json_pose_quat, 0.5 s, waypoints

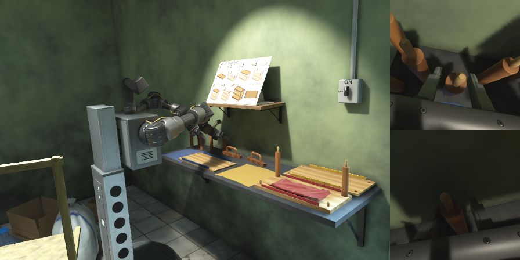R 770 28 898, 85 0 -53, 0 -100 0, 50. L 691 201 895, 70 1 -71, 0 -100 -1, 46. Base. Camera -553 -1487 1368, 56 81 -19, 81 -58 -6
{"right": {"position": [0.770, 0.028, 0.898], "rotation": [0.002, 0.874, 0.000, 0.485], "gripper": 0.050}, "left": {"position": [0.691, 0.201, 0.895], "rotation": [0.004, -0.924, 0.001, -0.381], "gripper": 0.046}, "base": [0.000, 0.000, 0.000]}

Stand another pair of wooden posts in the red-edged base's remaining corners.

{"right": {"position": [0.770, 0.028, 0.899], "rotation": [0.001, 0.874, 0.000, 0.485], "gripper": 0.010}, "left": {"position": [0.691, 0.202, 0.895], "gripper": 0.006}}
